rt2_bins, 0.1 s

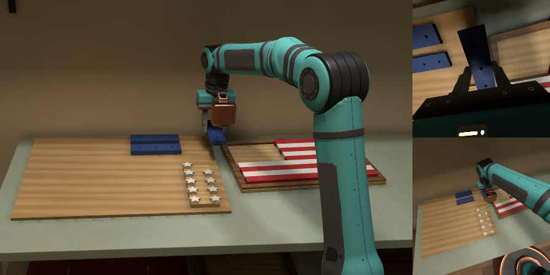R 688 425 93, 2 1 -100, 35 -94 0, 47. Camera -910 201 823, 89 14 -43, 17 -98 5

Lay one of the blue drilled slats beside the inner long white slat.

0 128 125 128 127 130 115 165
